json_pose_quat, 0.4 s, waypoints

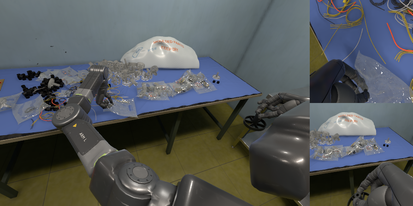R 471 -41 319, -14 55 -82, 97 26 0, 2, tips 16 35 124, 16 60 125, 6 45 63, -15 127 112, -22 41 51. L 451 638 53, 38 -46 -80, 64 -50 58, 0, tips 18 -42 123, 21 -55 124, 4 -46 116, -10 -37 59, -21 -38 54. Camera -17 167 633, 70 28 -65, 44 -89 9
{"right": {"position": [0.471, -0.041, 0.319], "rotation": [0.236, -0.580, -0.758, -0.183], "gripper": 0.002, "thumb": [0.016, 0.035, 0.124], "index": [0.016, 0.060, 0.125], "middle": [0.006, 0.045, 0.063], "ring": [-0.015, 0.127, 0.112], "little": [-0.022, 0.041, 0.051]}, "left": {"position": [0.451, 0.638, 0.053], "rotation": [0.302, 0.862, 0.400, 0.080], "gripper": 0.000, "thumb": [0.018, -0.042, 0.123], "index": [0.021, -0.055, 0.124], "middle": [0.004, -0.046, 0.116], "ring": [-0.010, -0.037, 0.059], "little": [-0.021, -0.038, 0.054]}}

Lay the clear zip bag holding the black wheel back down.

{"right": {"position": [0.470, -0.041, 0.320], "gripper": 0.000, "thumb": [0.017, 0.048, 0.120], "index": [0.018, 0.048, 0.121]}, "left": {"position": [0.470, 0.618, 0.157], "rotation": [0.177, 0.958, 0.212, 0.081], "thumb": [0.019, -0.054, 0.119], "index": [0.020, -0.045, 0.120], "middle": [0.005, -0.043, 0.115], "ring": [-0.010, -0.038, 0.059], "little": [-0.021, -0.037, 0.055]}}
